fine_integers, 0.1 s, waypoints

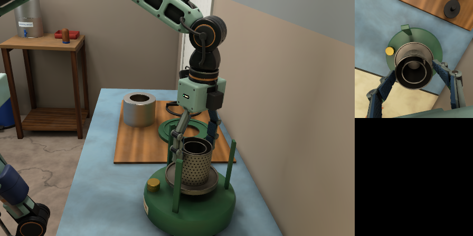R 636 -161 173, -1 -1 -100, 81 59 -1, 100. Base. Camera 497 -784 568, 13 89 -44, 99 -11 7
63616,-16099,17292,-14256,-27937,132,10022,0,0,0

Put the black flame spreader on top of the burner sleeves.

63828,-15518,21310,-14279,-28019,54,10023,-17,-21,-1
